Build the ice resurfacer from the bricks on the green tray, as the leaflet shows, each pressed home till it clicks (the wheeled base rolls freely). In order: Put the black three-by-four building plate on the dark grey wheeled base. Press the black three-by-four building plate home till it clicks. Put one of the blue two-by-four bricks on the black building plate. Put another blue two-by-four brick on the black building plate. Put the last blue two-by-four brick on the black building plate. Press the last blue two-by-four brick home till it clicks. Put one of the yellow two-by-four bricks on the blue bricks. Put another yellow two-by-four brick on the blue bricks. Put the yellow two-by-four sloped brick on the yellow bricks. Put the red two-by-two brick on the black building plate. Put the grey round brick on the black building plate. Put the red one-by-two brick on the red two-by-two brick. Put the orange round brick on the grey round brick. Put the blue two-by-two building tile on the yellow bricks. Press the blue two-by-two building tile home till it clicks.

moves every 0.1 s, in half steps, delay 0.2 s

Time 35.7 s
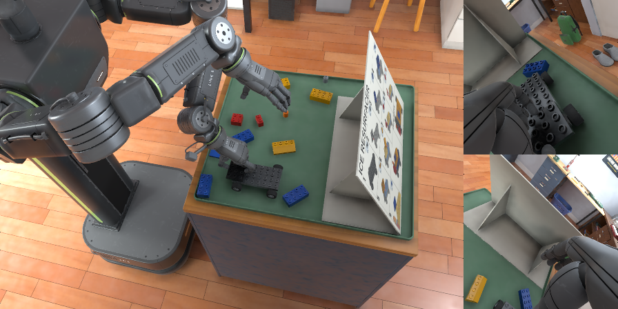C558 R498670395500600500597500476080t513490603i518589604m503590605r489590602l476588586e429613342 L477728381498600493403500526028t513488591i513433591m505462553r491464547l482465543e465658461

Lt500502500m500501504r500501503l500500502
Lm500500505l500501503
L499494498m500500505r500502506l500502505
L499486498500500497500m500500505r500500503
L500478500501500489500m500501504r500499503l500500502e502478486
L503472500503500478500m500501503r500500502l501500501e502464480
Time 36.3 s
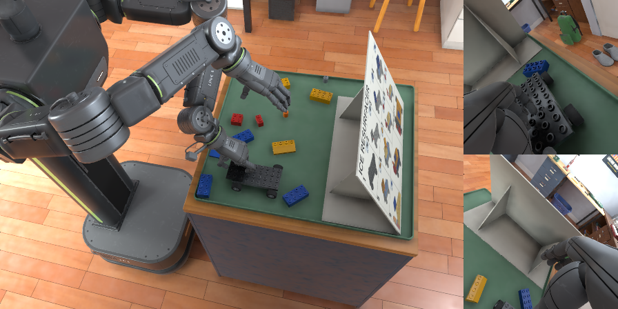C558 R498670396500600500597500476080t513490603i518589604m503590605r489590602l476588586e429613342 L477727381498600493403500526031t513490591i513431591m505463558r492466552l482467547e465658461

L506470501504498469500m500500502l501500501e501464476
L506470501502498468500l500500501e500470474
L503478500501498476500r500500501l500500501e499486483
Ll500500501
Lr500501501
